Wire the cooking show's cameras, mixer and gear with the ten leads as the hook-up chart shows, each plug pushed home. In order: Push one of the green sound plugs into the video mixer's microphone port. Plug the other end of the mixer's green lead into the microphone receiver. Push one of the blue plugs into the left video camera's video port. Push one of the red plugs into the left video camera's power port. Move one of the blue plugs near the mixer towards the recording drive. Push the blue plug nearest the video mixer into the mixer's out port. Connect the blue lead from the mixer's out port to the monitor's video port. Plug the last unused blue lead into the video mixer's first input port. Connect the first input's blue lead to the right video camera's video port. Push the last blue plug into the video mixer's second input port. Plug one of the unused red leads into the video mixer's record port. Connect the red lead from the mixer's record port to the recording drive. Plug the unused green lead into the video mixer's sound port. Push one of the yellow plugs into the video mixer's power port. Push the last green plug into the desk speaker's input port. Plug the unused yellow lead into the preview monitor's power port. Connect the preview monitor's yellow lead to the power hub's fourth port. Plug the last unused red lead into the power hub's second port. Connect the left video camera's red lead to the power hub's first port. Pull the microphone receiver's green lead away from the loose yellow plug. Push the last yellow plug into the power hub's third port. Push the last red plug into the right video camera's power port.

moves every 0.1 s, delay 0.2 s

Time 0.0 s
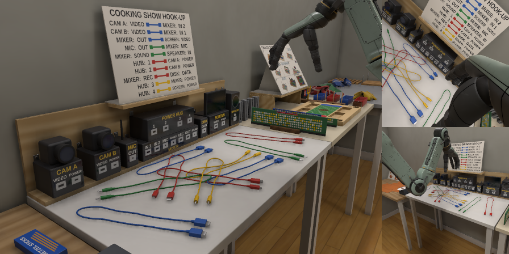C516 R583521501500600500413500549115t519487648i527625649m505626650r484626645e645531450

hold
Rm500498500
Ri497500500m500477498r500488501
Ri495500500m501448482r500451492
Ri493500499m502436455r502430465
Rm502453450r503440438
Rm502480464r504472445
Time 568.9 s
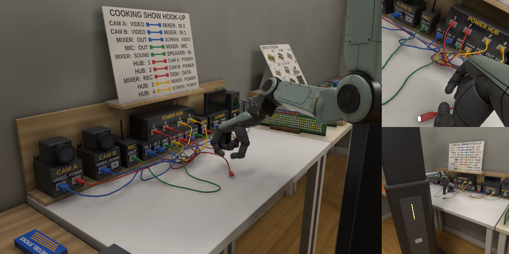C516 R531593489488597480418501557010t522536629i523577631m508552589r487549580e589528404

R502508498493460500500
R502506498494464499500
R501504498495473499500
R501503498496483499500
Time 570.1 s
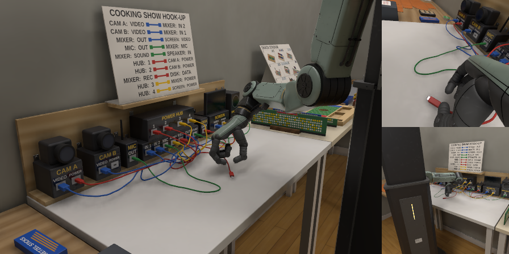C516 R533598487510593465402503481010t522536629i523577631m508552589r487549580e580526437

R501516496
R501512498
R500507500
R500503500
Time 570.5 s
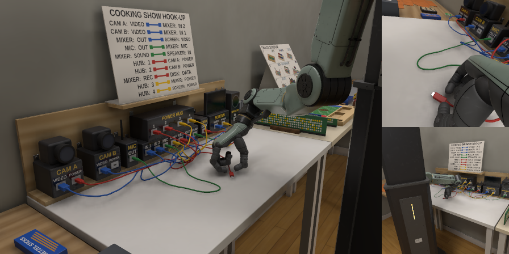C516 R534605485510593465402503481010t522536629i523577631m508552589r487549580e580526437

hold
hold
hold
Rt500503500i501496500
R500500501t500504500i501495500
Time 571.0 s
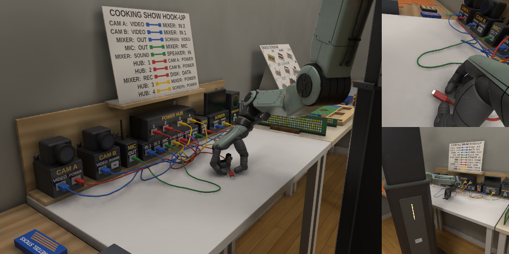C516 R534606485510593465402503481010t522536629i523577631m508552589r487549580e580526437

Ri501495500
Ri500495500
Rt500501500i500495500
Rt500501500i500495500
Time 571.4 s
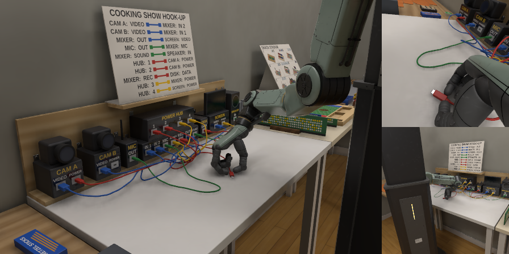C516 R534606486510593465402503482004t522539629i524572631m508552589r487549580e580526437

Rt500499500i500499500
Rt501508496i502492495m500500498r500500498
Rt502517491i503485490m500500496r500500496
R500499500t503523487i505479486
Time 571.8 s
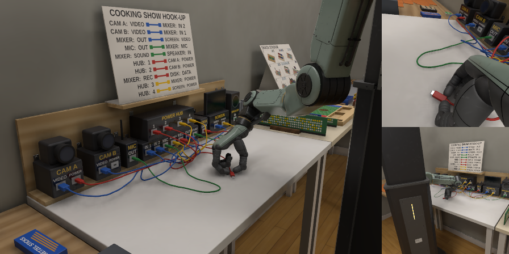C516 R534606486510593465402503482002t522539629i524569631m508552589r487549580e580526437

R500496500m500500496r500500496
R500492500t503522488i501477485m500500496r500500497
R500489499m500500496r500500497
R500488500m500500496r500501497
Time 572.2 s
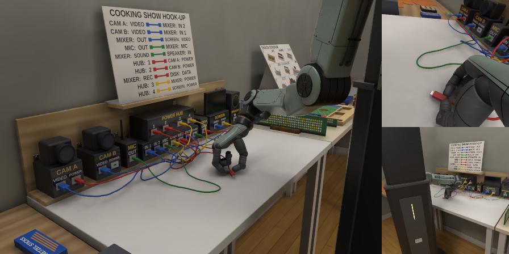C516 R534605486510593466402503482000t522542628i524568631m508553584r487549575e580526437

R500493500i505477484m500500496r500501497
hold
Rm500500497r500501497
hold
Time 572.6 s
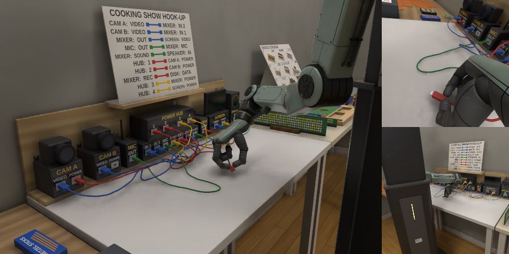C516 R534601485510593466402503482000t522542628i525568632m508553579r487550571e580526436

R499499500m500501498r500501497
R494497495500503500500
R488495489500507500500
R481494482500510500500
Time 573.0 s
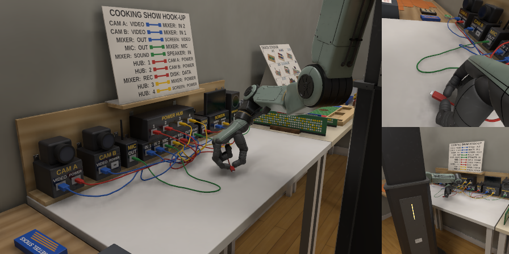C516 R533600485509593465402503482000t522542628i525568632m508553576r487551568e580526436

R475492477500513500500
R473491475500515500500
R473491476500515501500
R472492480500517501500
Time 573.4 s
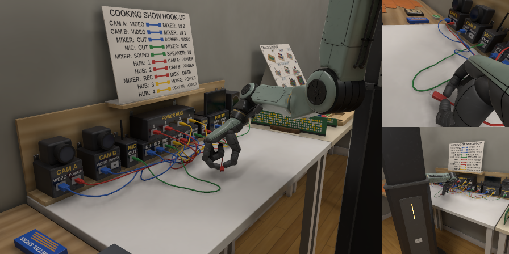C516 R524597477504593464400504499000t522542628i525568632m508554576r487551567e582528426

R471493484500519501500
R470494487500521501500
R470495489500522501500
R470496489500522501500
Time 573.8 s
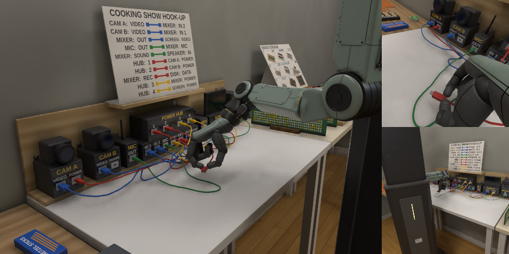C516 R510594469495593464403504526000t522542628i525568632m508554576r487551567e587528414

R471496490500522501500
R474496492501521501500
R477496493501519501500
R480497494500518501500
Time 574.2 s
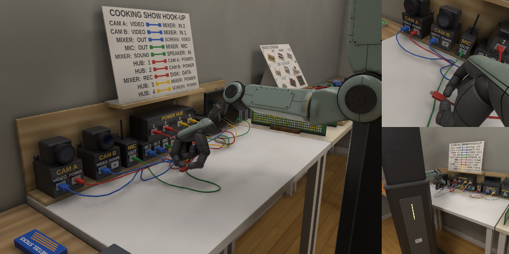C516 R497592465484593468417505556000t522542628i525568632m508554576r487551567e592528409

R483498496500518501500
R486499497501518501500
R487499498501518500500
R487499498500517500500
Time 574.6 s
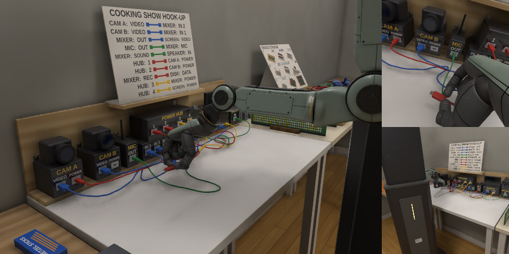C516 R488591463475593474436504577000t522542628i525568632m508554576r487551567e596528409

R487499498500517501500
R486498498500518500500
R485498498500520500500
R486499498500519500500
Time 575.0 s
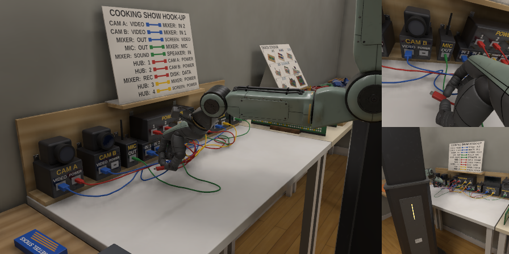C516 R482590462469593482459504591000t522542628i525568632m508554576r487551567e595528412

R488499498500516500500t504522488i505477483r500501500
R491498499500512500500
R496499499500506500500
hold
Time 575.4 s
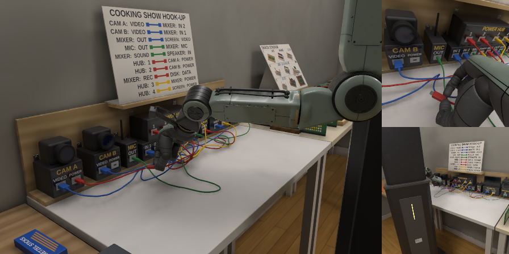C516 R476590462465593491485503599000t522542628i525568632m508554576r487551567e589528415

R500500500
hold
R499500500500501500500
R496501501500505500500
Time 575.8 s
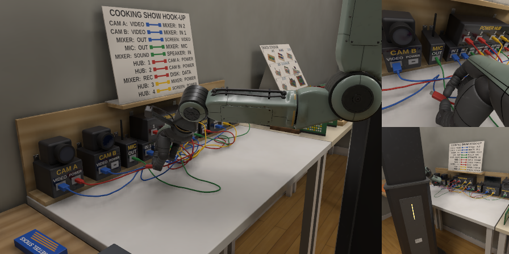C516 R476590462465593493488503599000t522542628i525568632m508554576r487552567e587528416

R492501502500509500500
R487501503500514499500
R484502504500517499500
R483502504500519499500
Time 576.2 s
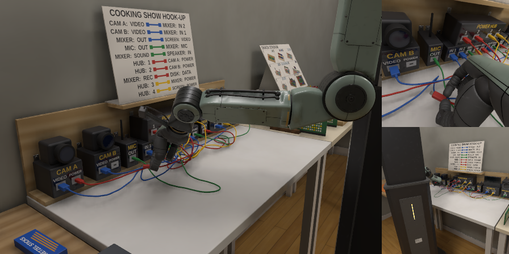C516 R473590463464593496498503600000t522542628i525568632m508554576r487552567e583528416

R483501504500519499500
R482501504501519499500
R483502503500519499500
R483501504500518499500
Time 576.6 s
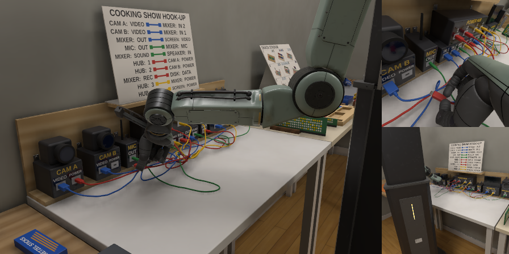C516 R466591465465593507527503596000t522542628i525568632m508554576r487552567e568527419

R482502505500517499500
R482506508500512500500
R482508510500507500500
R484508511
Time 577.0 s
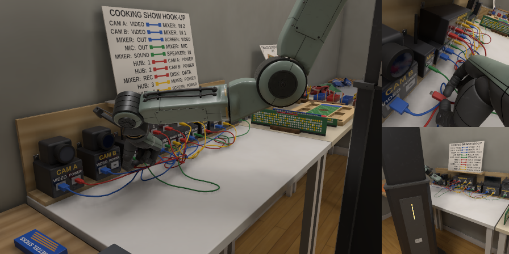C516 R458592468469594516551503586000t522542628i525568632m508554576r487552567e549522420

R486506510
R491503507
R495500504
R498500502i505477482
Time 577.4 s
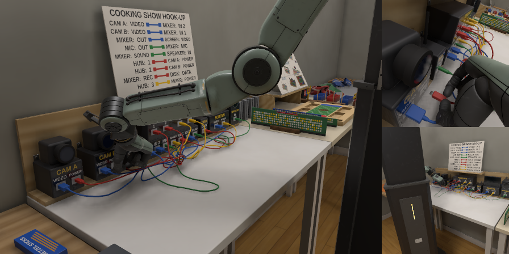C516 R451596473469594517555503584000t522542628i525568632m508554576r487552567e537516423

hold
hold
R498500500501500500500
R497500501
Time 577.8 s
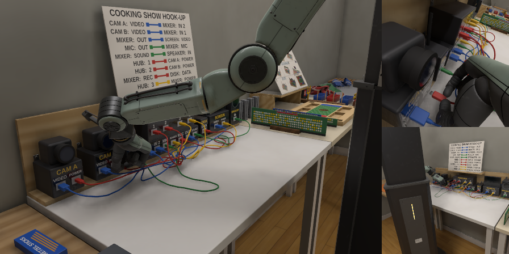C516 R451596474469594517555503584000t522542628i525568632m508554576r487552567e535515424

R496500502501500501500
R496500503501500501500
R496499503
R497499502
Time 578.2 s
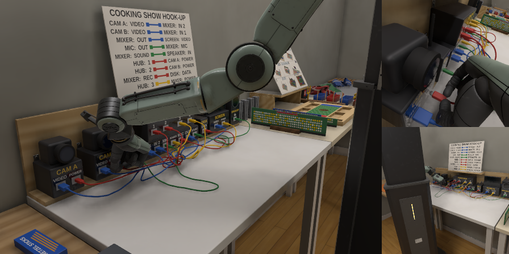C516 R449596474469593518555502584000t522542628i525568632m508554576r487552567e534514424

R497499502
hold
hold
hold
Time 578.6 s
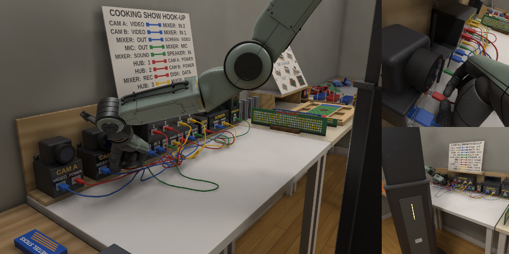C516 R449596475469593519555502584000t522542628i525568632m508554576r487552567e532513424

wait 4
R496499502
R495499502
R493498503
R491498504
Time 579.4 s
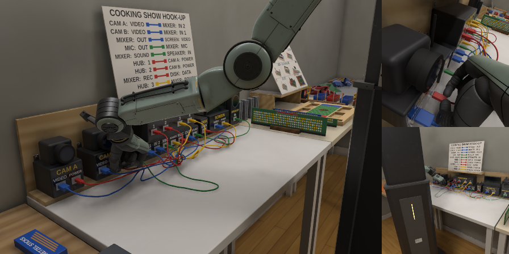C516 R449596475469593519555502584000t522542628i525568632m508554576r487552567e532513424

R491498505
R491498505
Rt507522489i506476481
hold
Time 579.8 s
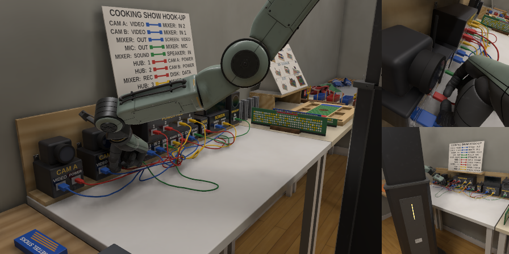C516 R448596476469593519555501584000t521542628i524568631m508554576r487552567e531512425

hold
hold
hold
R495499502t505517492i504481487
R496499501t502506498i502493496
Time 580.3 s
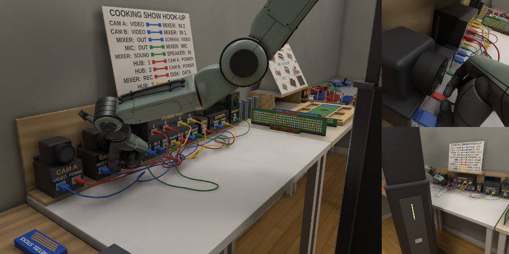C516 R447595476469593519555502584000t521542628i524568631m508554576r487552567e530512425

R497499501t500499500i500501500
R498499501
R499499500t500498500i499501500
R501498499
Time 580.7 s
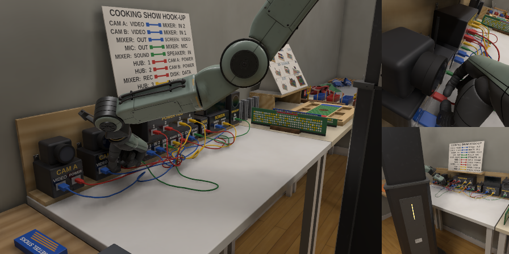C516 R447595476468593519555502584001t521541628i525569632m508554576r487552567e531512425

R503494498t500497500i499503500
R506489496t500496500i499507499m500499504r500499503
R514485491t501498500i500505499m500499508r500499506
R521483488501500501500t501500500m500498509r500499506
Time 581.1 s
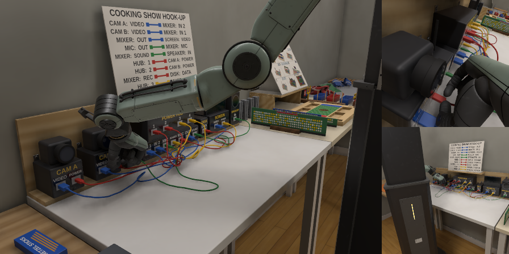C516 R448593475468593519555502584005t521539628i524571632m508554576r487552567e532513424

R529483489501501502500m500500507r500499507
R534484492502501502500m500500505r500499506
R539484494502502502500m500501504r500498505
R543483495502502503500
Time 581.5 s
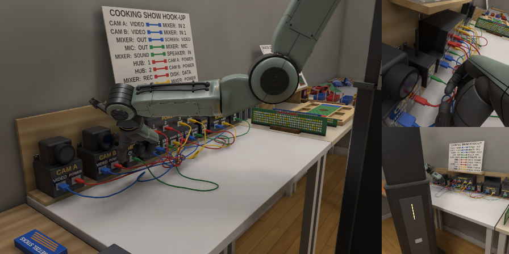C516 R458585471467592520555502583007t522538628i524575631m508552586r487550575e545520421

R545484501503502504500
R546488510503502503500r500500501
R545492519502502503500
R544495527502503504500
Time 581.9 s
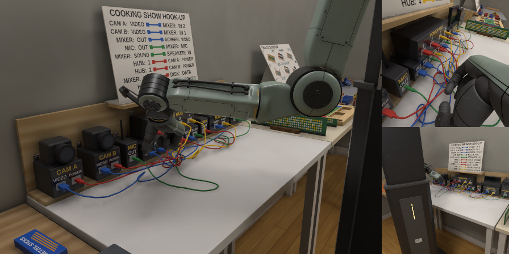C516 R477578470463590524557502582007t522538628i524575631m508553589r487548579e566527418

R543497531502503503500
R542498532502503503500
R542498532503502504500
R541499533503502504500
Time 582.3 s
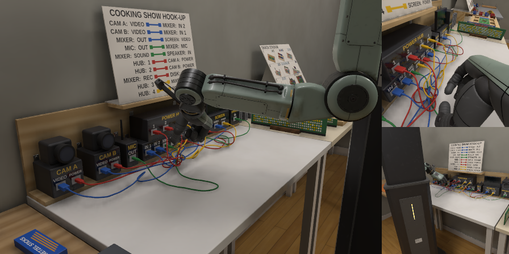C516 R496576482459587527560503580007t522538628i524575631m508553589r487549580e585528416

R537503536503502503500
R531508540503502504500
R526512544504501504500
R525514545504501504500
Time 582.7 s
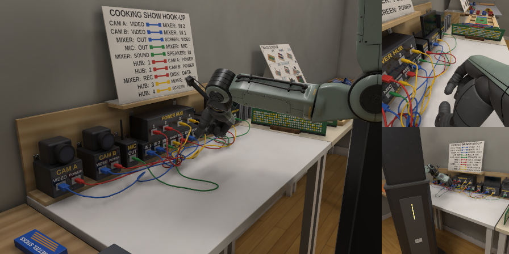C516 R513576498454584530561505579007t522538628i524575631m508553589r487549580e596528410

R521513543503501504500
R514513538503501503500
R505514533503502502500
R496515529
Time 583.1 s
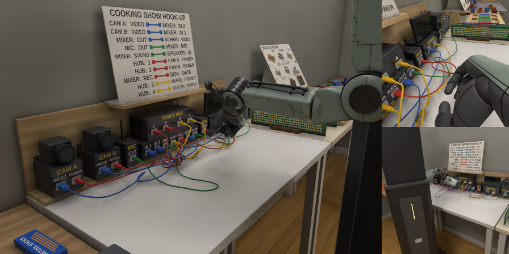C516 R522582517449579533561506579007t522538628i524575631m508553589r487549580e594528408

R491514524501501501500
R491511518
R495507511
hold
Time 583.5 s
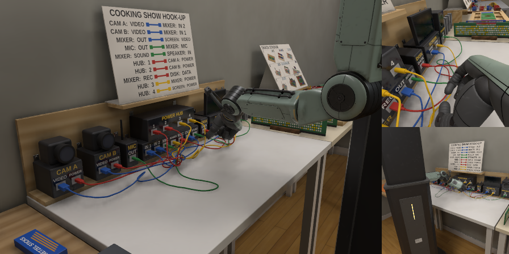C516 R521588529447577535561506579007t522538628i524575631m508553589r487549580e587528415

R500500501
hold
hold
R496501503
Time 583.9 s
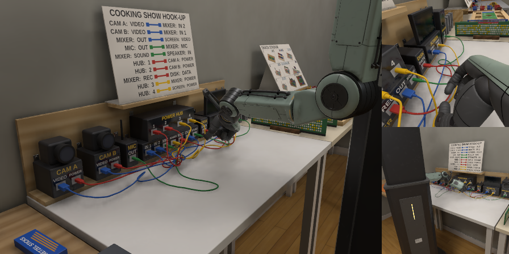C516 R520589531448577536562505579007t522538628i524575631m508553589r487549580e585528417

R493501506
R489502509
R487503511
R487503513
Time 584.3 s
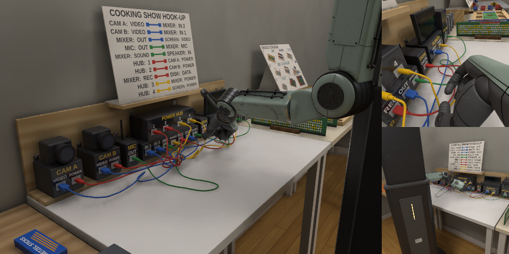C516 R518589533448577536562505578007t522538628i524575631m508553589r487549580e583528419

R489504512
R490504511
R491503511499500501500
R493503509
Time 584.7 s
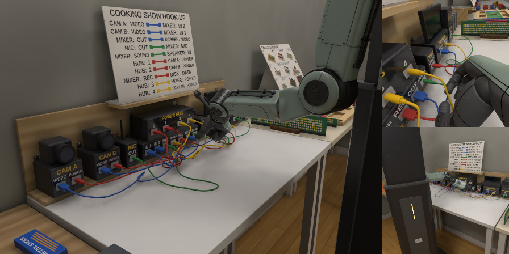C516 R512591538448577536562505578007t522538628i524575631m508553589r487549580e578528425

R495501506
R497501503
hold
hold
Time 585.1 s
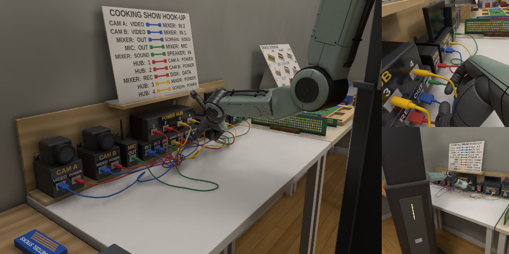C516 R509592542447577535562507578007t522538628i524575631m508553589r487549580e575527430

hold
R499502500t501503500i500496500
R498504501499500500500t501501500i500498499
R497505502t501509496i501491495m500500498r500500498
R496507503499500499500t500501500i500498500m500500501r500499500
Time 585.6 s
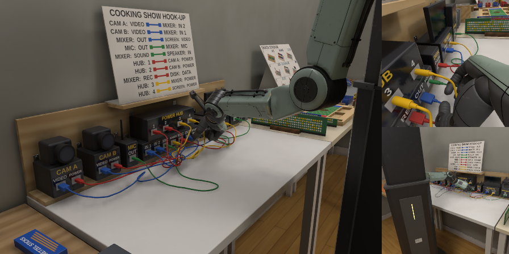C516 R509593542447577535562507578005t522539628i524573631m508553589r487549580e574527430

R496508502498500499500t500501500i500498500m500500501r500499500
R496506502t501507497i501493497m500500498r500500498
R498505501499500500500t500500501i500501501m499500500r500501500
R498503501t500503499i500497499m500500499r500501499
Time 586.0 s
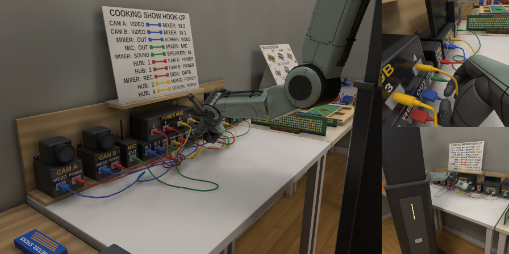C516 R507596543448578533562508578000t522542628i524570629m508553589r487548579e572526433

Rt499496503i499505503m500500502r500500502
Rt499496502m500500502
R500500500
Rt500497502
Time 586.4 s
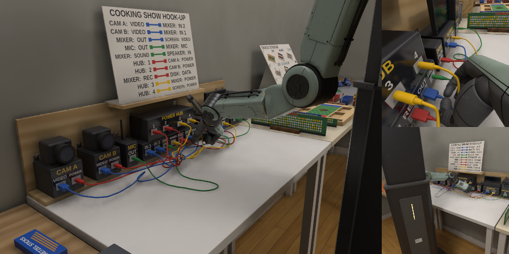C516 R507597544448579533562509578000t522545627i525568629m508553589r487548579e571526434

Rt500498501m500500501
Rt500502500i500499500
Rt500503499m500500499
R499500501t501508496i501494497m500500497r500500497
R498501502t500502500i500498500m500500499r499500500
R497500502t501504498i501496498m500500499r500500499
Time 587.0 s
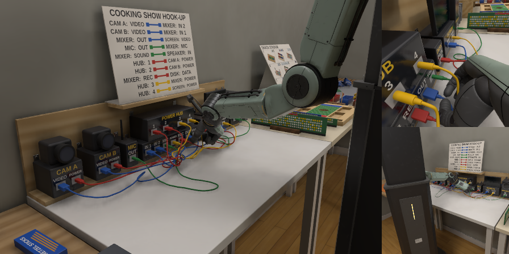C516 R507597544448579533562509578000t522544629i524569630m508553590r487548580e571526434

R497499503t500498502i500501502m500500502r500500502
R497498504
R496497505i499502502r500500501
R496498504
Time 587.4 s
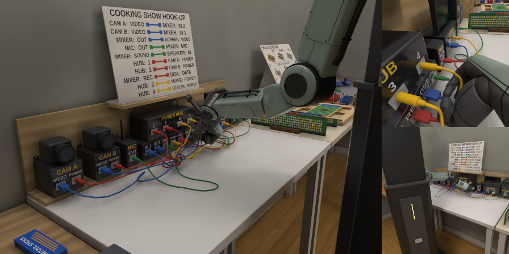C516 R506597545448579533562509578000t522546628i525567630m508552589r487548579e570525435

R496497504
R496497504
R495497504
hold
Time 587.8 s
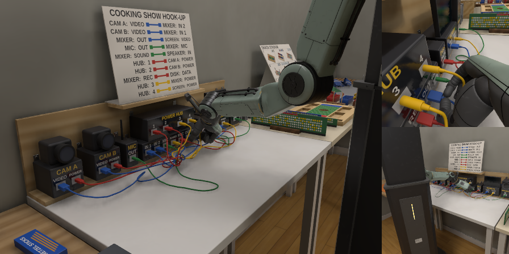C516 R505596546448579533562509578000t522545629i524568631m508552590r487548580e569525437

hold
hold
R497499503t500498500i500502501
R498499502t500497500
R499499500i500503501
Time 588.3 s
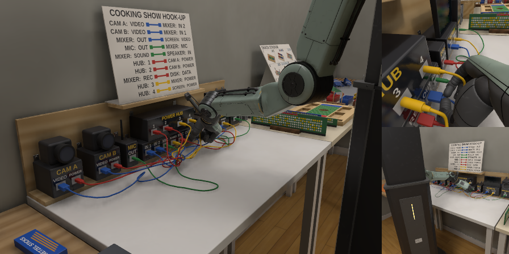C516 R505596546448579533562509578000t522545629i524568630m508552590r487548580e569525437

R501500499500499501500t500499500i499503501
R502500498
R503500498
Ri500499500
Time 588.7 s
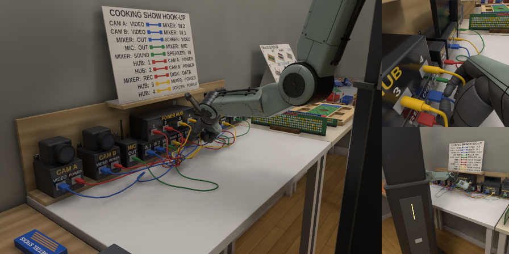C516 R505596546447578533562509578000t522542629i524570631m508552590r487548580e570525436

Ri500499499m500500499
hold
hold
R501499499501500500500t500497500i499504500m499500500
R503497497t500494500i499506500
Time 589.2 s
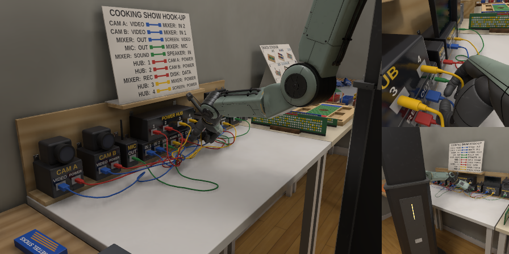C516 R506596545447578532561509579000t522543629i524570630m508552589r487548580e570525435

R505495495501500499500
R507493494
R508493492501500500500m501500500
R510493491502500500500
